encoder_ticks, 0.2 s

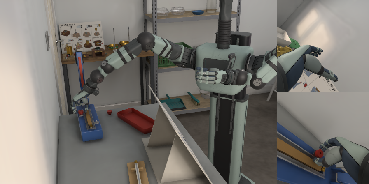R joints 123 13 -37 75 -7 -16 33, 569 -545 81, 0 0 -100, 60 -80 0, 32, tips 13 16 104, 20 61 105, 5 61 105, -8 33 53. L joints 143 34 20 137 -60 50 0, 485 49 356, 37 -91 17, -92 -39 -10, 81, tips 13 10 103, 18 -89 104, 3 -89 105, -11 -90 102. Torso joints 665. Base. Camera 1606 509 755, -77 -52 -37, -54 84 -4
3451,2197,1632,2907,1974,1871,2421,32,13,16,104,20,61,105,5,61,105,-8,33,53,3675,2431,2272,3610,1371,2621,2051,81,13,10,103,18,-89,104,3,-89,105,-11,-90,102,665,0,0,2048

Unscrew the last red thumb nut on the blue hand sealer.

3409,2166,1671,2840,2116,1729,2599,32,13,17,104,20,61,105,4,61,105,-8,34,55,3675,2431,2271,3610,1371,2620,2051,81,13,10,103,18,-89,104,3,-89,105,-11,-90,102,665,0,0,2048
